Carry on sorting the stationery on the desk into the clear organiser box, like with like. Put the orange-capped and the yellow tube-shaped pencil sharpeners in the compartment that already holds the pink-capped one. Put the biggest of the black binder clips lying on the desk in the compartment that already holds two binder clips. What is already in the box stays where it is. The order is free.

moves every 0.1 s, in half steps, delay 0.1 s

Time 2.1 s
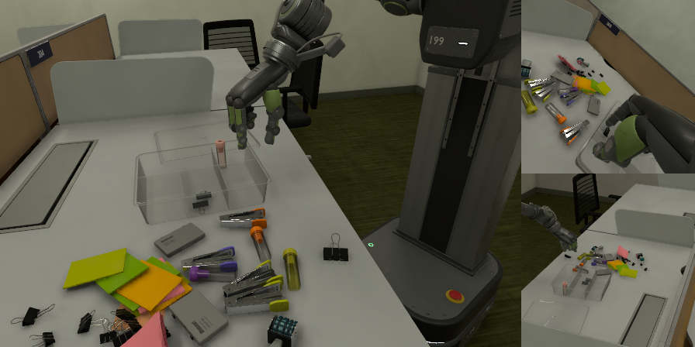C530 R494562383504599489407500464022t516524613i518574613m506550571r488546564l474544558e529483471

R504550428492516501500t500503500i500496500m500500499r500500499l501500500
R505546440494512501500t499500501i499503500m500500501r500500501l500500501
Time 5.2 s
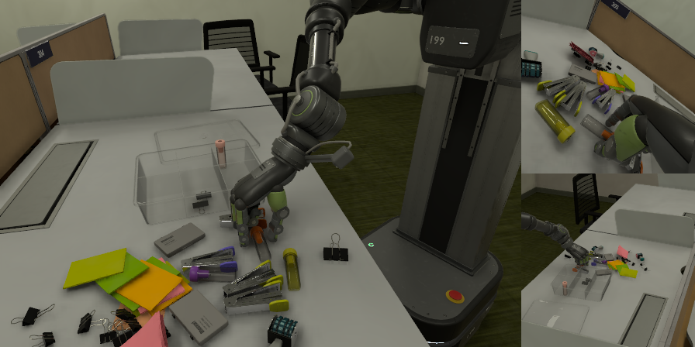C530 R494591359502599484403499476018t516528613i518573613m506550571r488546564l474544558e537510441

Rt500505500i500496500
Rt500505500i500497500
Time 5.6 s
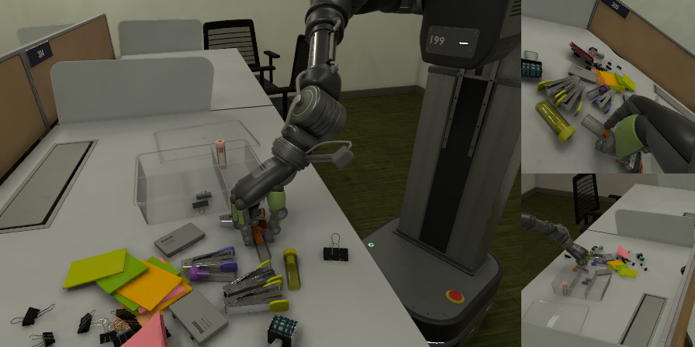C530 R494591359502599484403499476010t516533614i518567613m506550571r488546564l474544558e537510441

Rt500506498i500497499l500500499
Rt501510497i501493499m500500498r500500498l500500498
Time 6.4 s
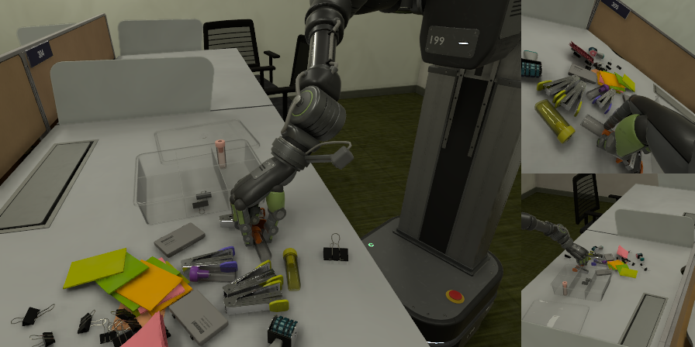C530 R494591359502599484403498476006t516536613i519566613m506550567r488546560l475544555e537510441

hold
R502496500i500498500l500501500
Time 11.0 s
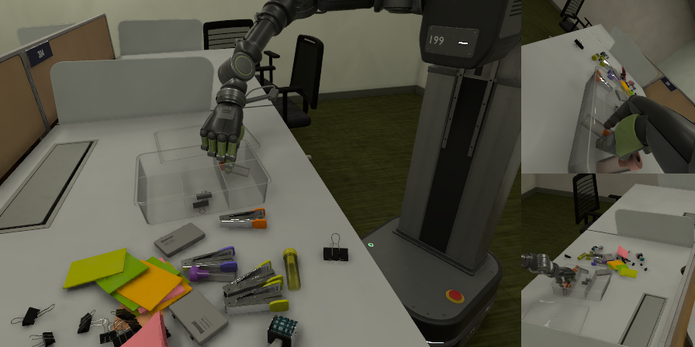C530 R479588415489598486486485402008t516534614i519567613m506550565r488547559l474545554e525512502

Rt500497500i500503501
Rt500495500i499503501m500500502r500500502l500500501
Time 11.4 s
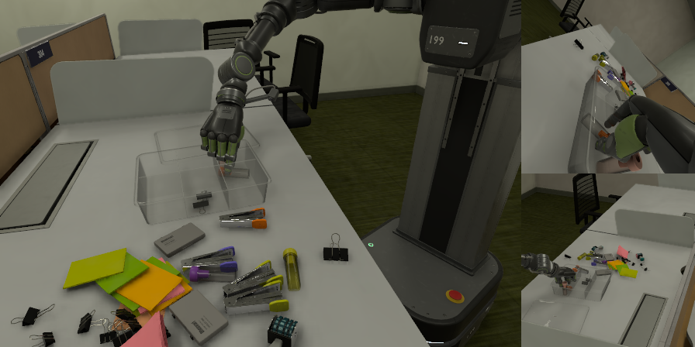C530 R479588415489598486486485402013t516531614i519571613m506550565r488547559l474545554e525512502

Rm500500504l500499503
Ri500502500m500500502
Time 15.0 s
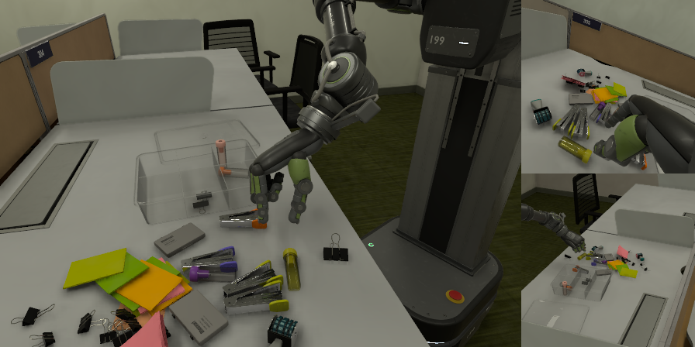C530 R502575352500592462400499497018t516526614i518571613m506550571r488546563l474544558e537501442

hold
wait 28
R509510491t500502500i500502500
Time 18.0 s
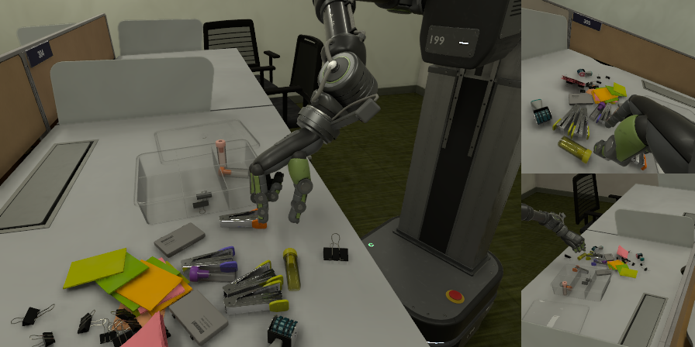C530 R502575352500592462400499497018t516526614i518571613m506550571r488546563l474544558e537501442

R519522481t500499500i499504500
R528538474
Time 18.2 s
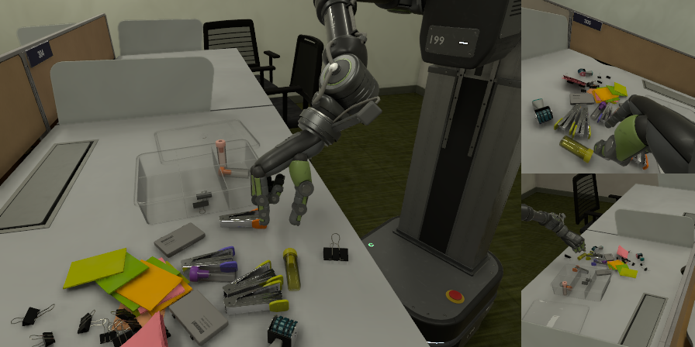C530 R503577351500592462400499497017t516527614i518570613m506550571r488546563l474544558e538502441

R528546472500500502500
R521548479
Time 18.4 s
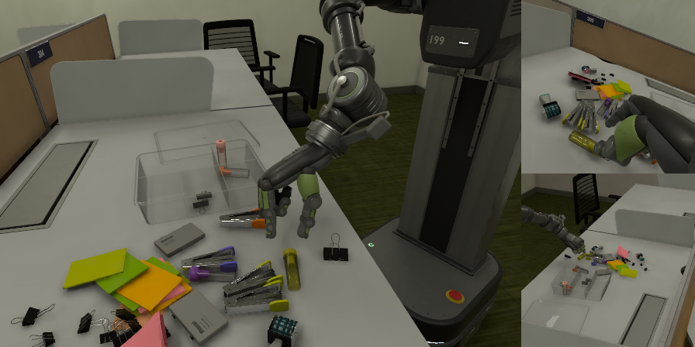C530 R506581348500592462400499497019t516526614i518572613m506550571r488546563l474544558e540505438

R510542489
R502534498e507532497
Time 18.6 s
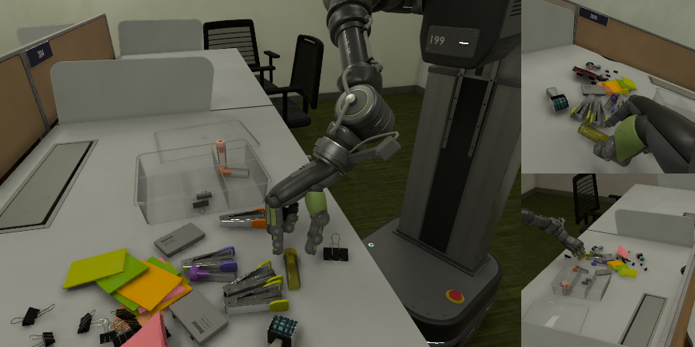C530 R507586346500592462400498497020t516525614i518573613m506550571r488546563l474544558e543509435

R502526502
R502514502
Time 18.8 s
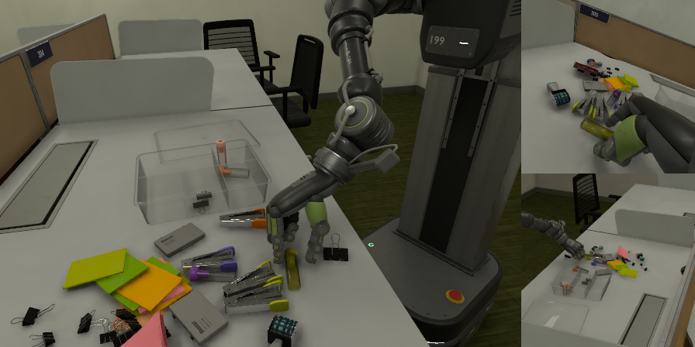C530 R507590346500592462400498497020t516525614i518573613m506550571r488546563l474544558e544513435

R502506500
hold
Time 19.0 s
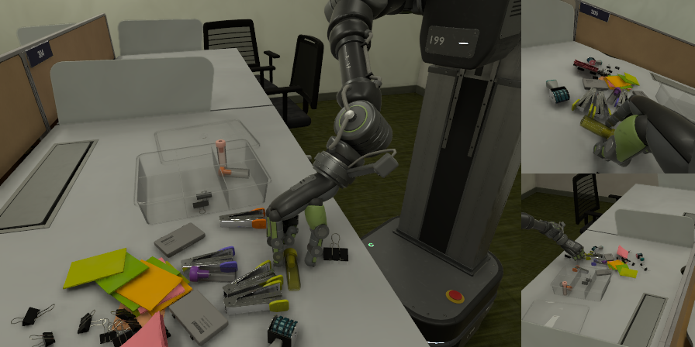C530 R507591346499592461400498497019t516526614i518573613m506550571r488546563l474544558e544514435

hold
Rt500504500i500497500
Rt500506500i501495500
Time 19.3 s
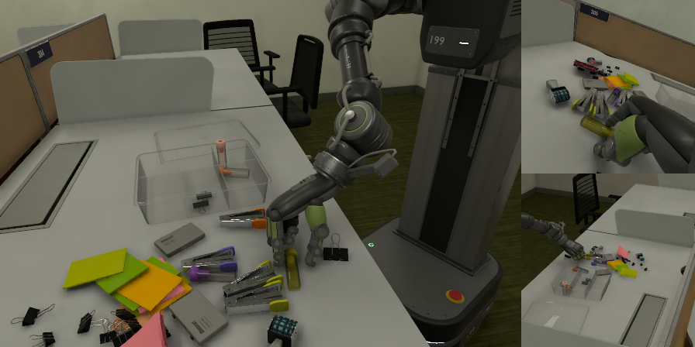C530 R507591346500592461400498497019t516526614i518573613m506550571r488546563l474544558e544514435

Rt500506500i501495500
R500504500t500507500i501495500
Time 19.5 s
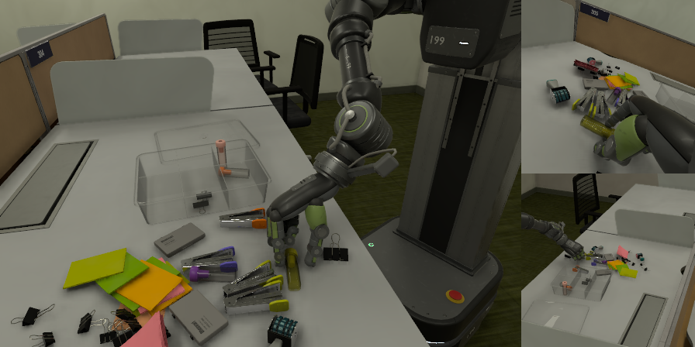C530 R508591346500592461400498497016t516527614i518570613m506550571r488546563l474544558e544514435

Rt500507499i501496499
Rt500503499i500499500
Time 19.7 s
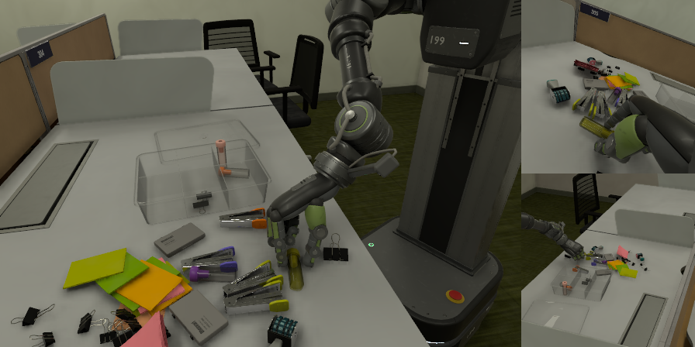C530 R508591346500592461400498497012t517530614i519567613m506550571r488546563l474544558e544514434

Rt500507498i500496500m500500499
Rt500510497i501492499m500499497r500500498l500500498
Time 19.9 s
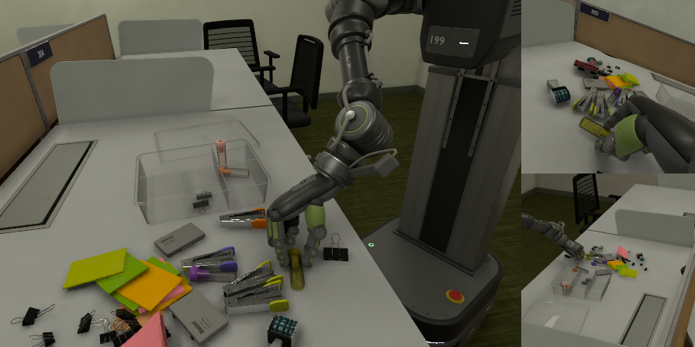C530 R508591346500592461400499497010t517532614i519566613m506550571r488546563l474544558e544514434

Rt500512496i501490498l501500498
Rm500500497r500500498l501500498
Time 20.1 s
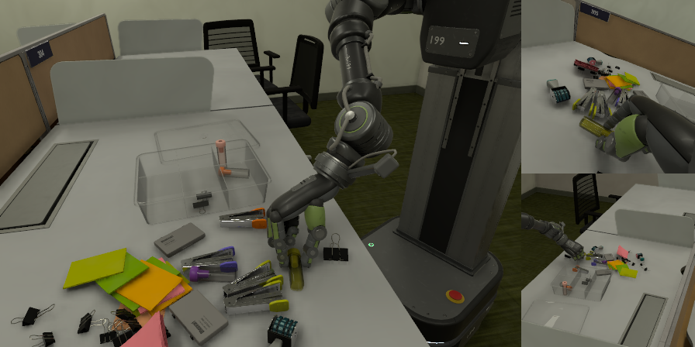C530 R507591346500592461400498497007t517534613i519565613m506550570r488546563l474544557e544515434

Rt501511497i502489498m500500497r500500498l501500498
Rr500500498
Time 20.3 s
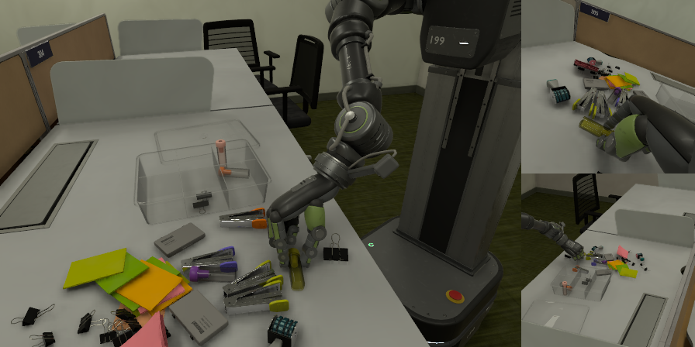C530 R507591346500592461400498497006t517535613i519564613m506549568r488546561l475544556e544515434

Ri501490498m500500497r500500498l500500498
hold
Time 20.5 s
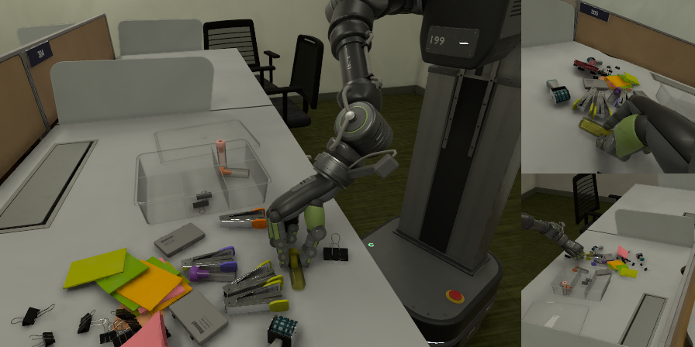C530 R507591346499592461400498497006t517535613i520564613m506549566r488546560l475544555e544515434

R502498500m500500498r500500498l500500498
R502490500t501510497i501491498m500500498r500500498
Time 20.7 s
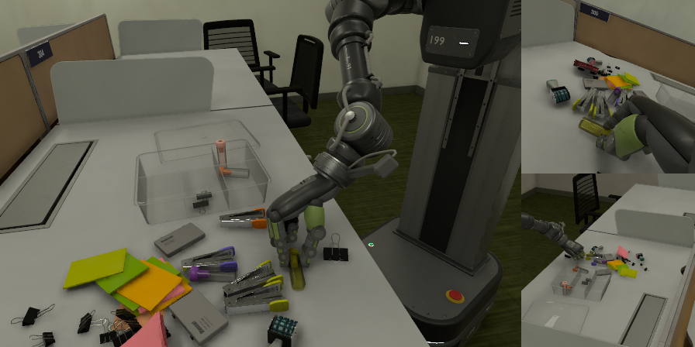C530 R507591346499592461400498497006t517535613i519564612m506549564r488546559l475544554e544515434

R499476504t501509497i501493498m500500498r500500498
R497458510t501505499i500497500m500501499r500501498l500501499
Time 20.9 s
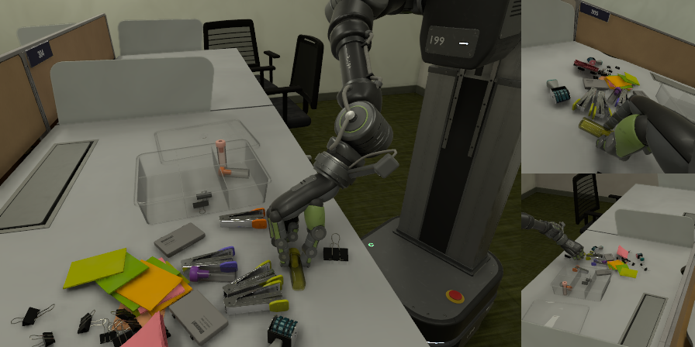C530 R507591346500592462400498497006t516534613i519564612m506549563r488546558l475544553e544514434

R492450525t501504499i500498500m500501501r500501500l499501500
R483448548m500500502l499501501
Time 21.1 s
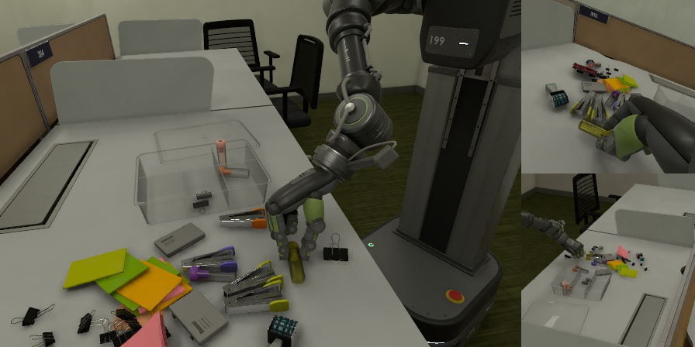C530 R507587347499592461400498497007t516533613i519563612m506550562r488547557l475544552e542511436

R476450569504502501500i500499500m500500502r500500502l500500502e457438558
R470454585512504502500t501506498i500496499m500500502
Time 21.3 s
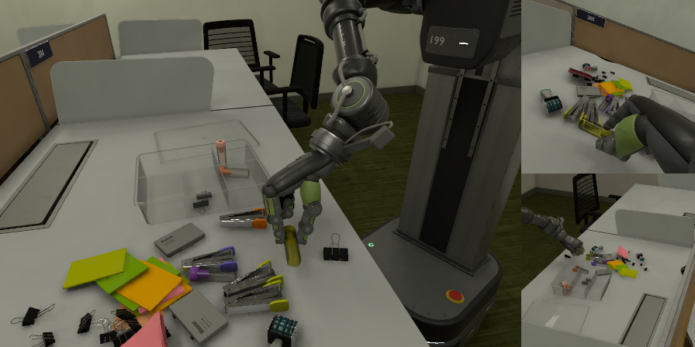C530 R505582351499592461400498497008t516533613i519564613m506550563r488547557l474545552e539504439

R469458588520508503500t502508498i501493499
R469464588527510506500t502509497i501491498m500500499r500500499l500501499
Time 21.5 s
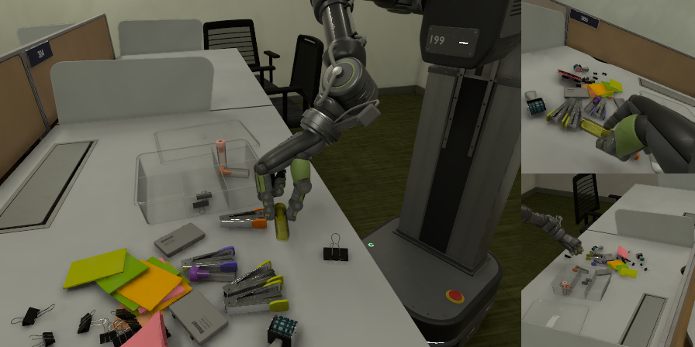C530 R502577360498593464400497499007t516534613i519565613m506550565r488547558l474544553e535498446

R470468585531514507500t502510497i502490498m500500498r500500498l500500498
R470472583534514505500t502511497i502489498l500500498e497472524
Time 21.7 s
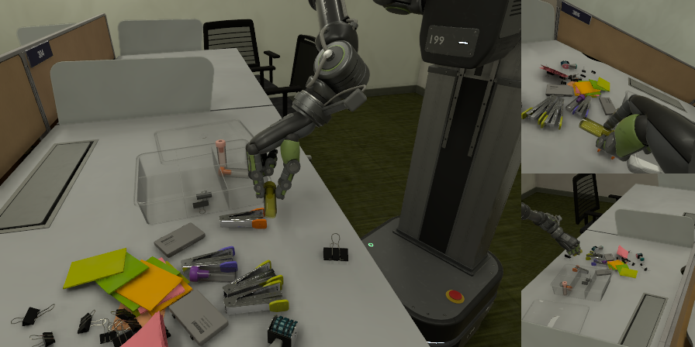C530 R499573369495596472400495502006t517535613i519565613m506550565r488547558l474545553e533493450

R472476579534516505500t501511497m500500498r500500498l500500499e497482518
R473480577536516503500m500500498r500501498l500501499e498488512
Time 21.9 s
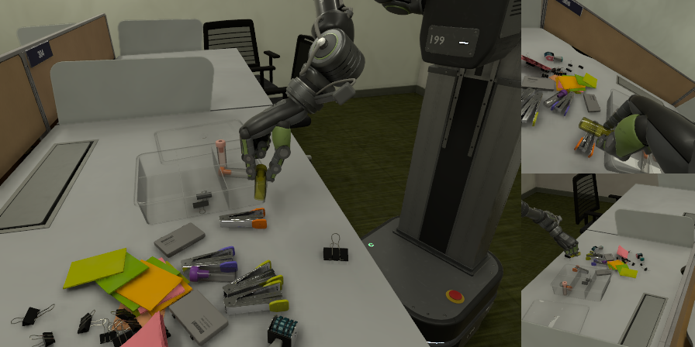C530 R495570377492598484400493506006t517535613i519564613m506550563r488547557l474545552e533490453

R473480573536516503500
R471482573534516503500t502510497i500491498
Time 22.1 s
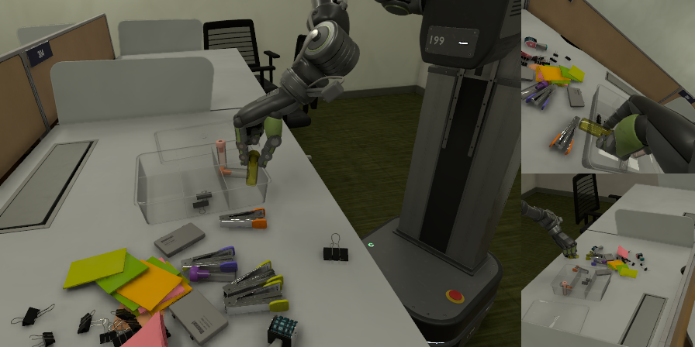C530 R492568386490599496401490511006t516535613i520564613m506550562r488547556l474545551e533488454

R471484575532516503500t502509497i500492498
R471486577532516503500t502507498i500494499
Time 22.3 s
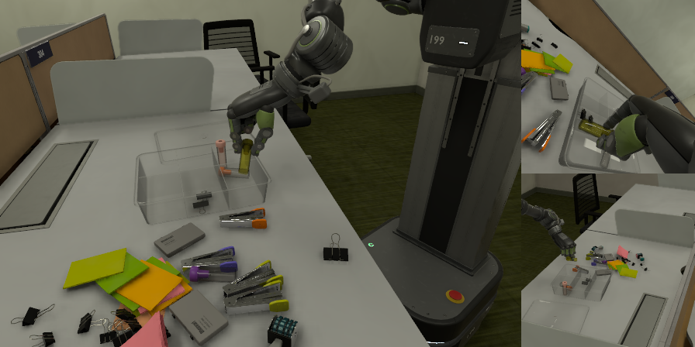C530 R489567394489599509402488515006t516535613i519564613m506550562r488548555l474546551e533487455

R471490577528514502500t502506498i500496499r500500501e494500511
R474494569524512499500t502505499i500498500m500500502r500499502l500499501e492502515
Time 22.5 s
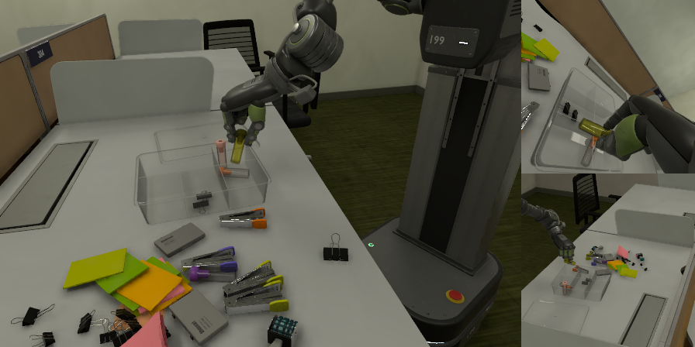C530 R486565402489597520403485519007t516534613i519563612m506550561r488548555l474546551e533486456

R480500556518510499500m500500503l500499502e492504513
R488506539512506500500t501504499i500499500m500500503r500499502l500499502
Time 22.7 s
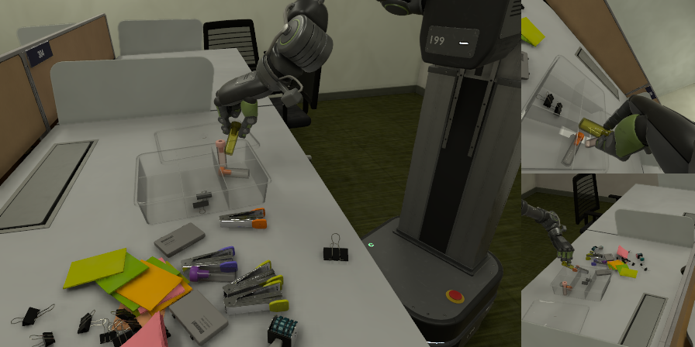C530 R483565410490595529404484522007t517533614i519563612m506550562r488548556l474545551e532486458

R495508521508504501500m500500503r500500502l500500502
R499502508t501505499r500500502l500500502
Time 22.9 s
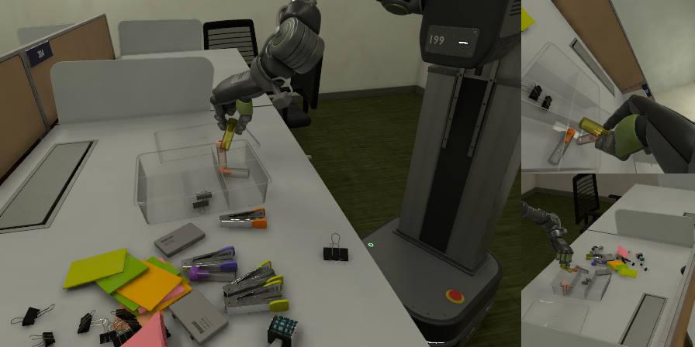C530 R481565414492594533404483524008t517533614i519564612m506550564r488547557l474545553e531487458

Ri500497499
Rt501506498i501495499
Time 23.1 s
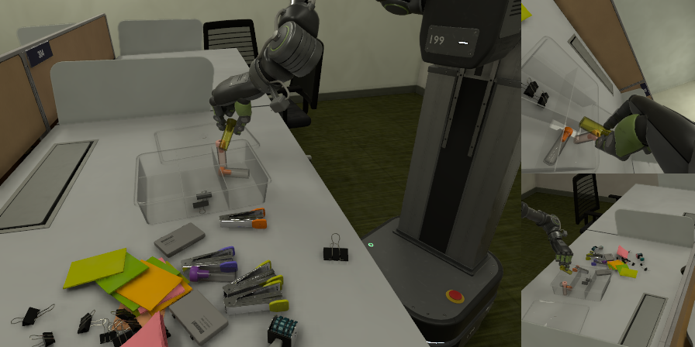C530 R481566415492593535405482524007t517534614i519565613m506550566r488547559l474545554e531487458

R502498500t500506498m500500499
R502500500r500500499l500500499
